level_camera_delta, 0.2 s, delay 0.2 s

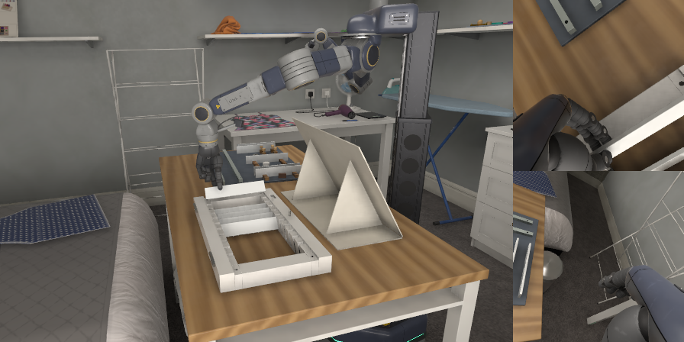R 190 163 1901, 0 100 0, -96 0 29, 96, tips 15 -12 123, 21 106 124, 4 106 125, -13 107 122, -28 104 102. L -125 411 1098, 20 82 -54, 22 -57 -79, 2, tips 16 -37 124, 24 -54 125, 7 -54 125, -10 -43 56, -22 -42 51. Base. Camera 490, -1 31 95, 100 2 0

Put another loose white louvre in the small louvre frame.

R500500500 L500508494502498499498t501490497i498506498m499505498r500500500l501501501
